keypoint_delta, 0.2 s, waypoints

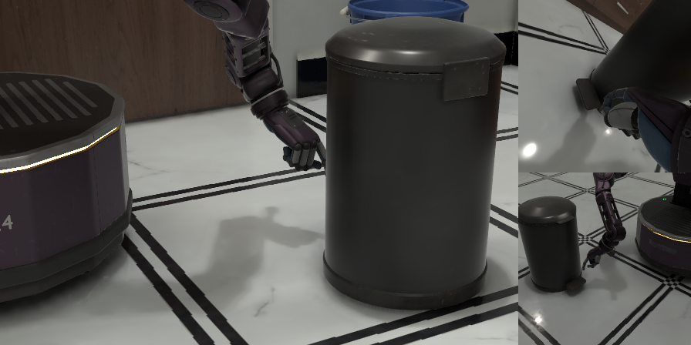R 58 516 1345, -4 100 3, 85 5 -53, 0, tips 28 66 79, 24 92 102, 5 34 54, -8 32 50, -18 31 46. Camera 622, -1 35 94, 100 2 0

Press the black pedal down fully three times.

R516516514502499503500499500t500501500i500500500m500500500r500500500l500500500
